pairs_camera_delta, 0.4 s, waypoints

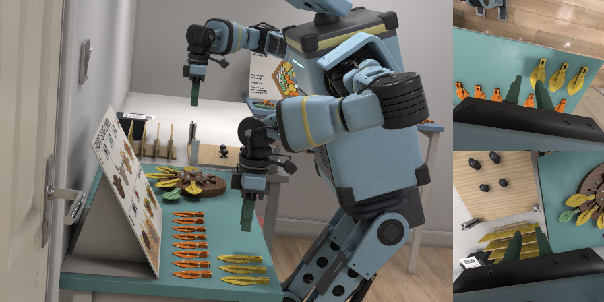R -104 -159 2351, -11 97 22, 7 23 -97, 28. L 43 158 1615, -12 97 23, 4 24 -97, 29. Base. Camera 587, 11 -97 -22

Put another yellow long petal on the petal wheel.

R: position x=+0 y=+0 z=+0 | L: position x=+4 y=+38 z=-22 rotation rx=+0.0 ry=-2.4 rz=-0.8 | base forward=+0 left=+0 turn_left=+0.0
